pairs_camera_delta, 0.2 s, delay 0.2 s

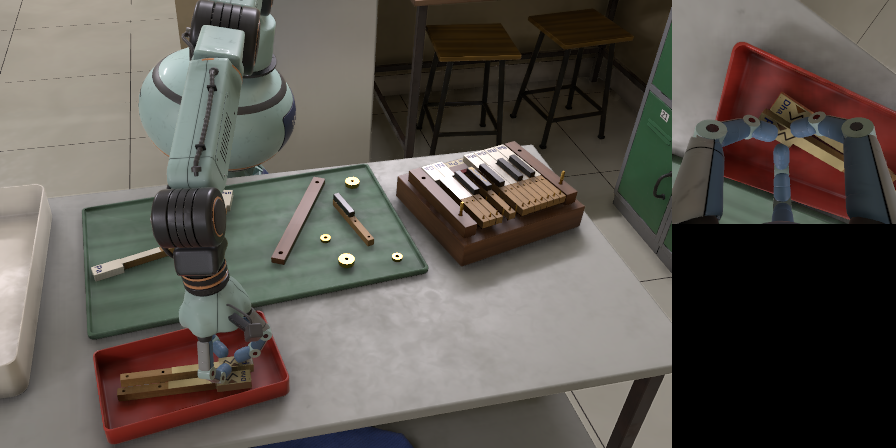R -150 198 1026, 11 82 56, -97 22 -13, 20, tips 0 -16 130, 17 7 132, -18 7 132. Base. Camera 818, 1 -78 -63

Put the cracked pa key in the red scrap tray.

grip=+11 thumb thumb_x=+0 thumb_y=-9 thumb_z=+3 index index_x=+4 index_y=+5 index_z=+1 middle middle_x=-4 middle_y=+5 middle_z=+1 | base forward=+0 left=+0 turn_left=+0.0
